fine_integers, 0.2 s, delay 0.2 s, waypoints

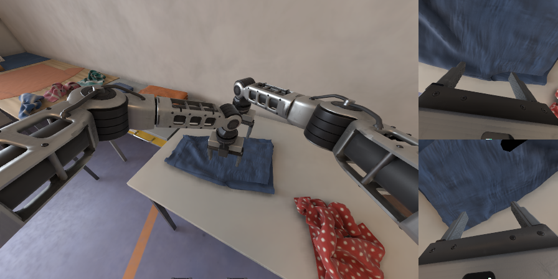R 594 -122 903, 0 0 -100, 45 89 0, 94. L 454 -57 888, 2 -1 -100, -29 -96 0, 96. Base. Head 0 46. Camera 121 0 1345, 70 0 -72, 0 -100 0
59444,-12157,90324,-7198,-30563,-21,9433,45397,-5676,88819,30990,-4661,404,9552,0,0,0,10,8008

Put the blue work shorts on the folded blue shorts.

59578,-11505,89659,-5013,-30993,-20,9433,44692,-6611,88173,31030,-4859,127,9552,6,-11,-3,8,8011
